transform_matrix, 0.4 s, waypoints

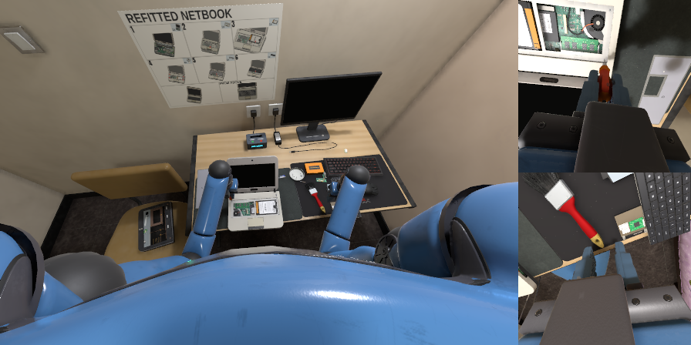R 361 -367 855, 0 0 -100, -18 -98 0, 30. L 417 105 860, 0 0 -100, 9 100 0, 20. Base. Head -5 60. Camera 96 -5 1614, 49 -4 -87, -8 -100 0
right matrix: 0.983 -0.182 0.002 0.361 -0.182 -0.983 0.005 -0.367 0.001 -0.005 -1.000 0.855; gripper: 0.030
left matrix: -0.996 0.093 -0.004 0.417 0.093 0.996 -0.003 0.105 0.004 -0.003 -1.000 0.860; gripper: 0.020
base: 0.000 0.000 0.000
head: -0.081 1.051

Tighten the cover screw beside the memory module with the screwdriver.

right matrix: 0.984 -0.178 -0.005 0.361 -0.178 -0.984 0.002 -0.367 -0.005 -0.001 -1.000 0.854
left matrix: -0.818 -0.576 -0.003 0.417 -0.576 0.818 0.000 0.105 0.002 0.002 -1.000 0.866; gripper: 0.000
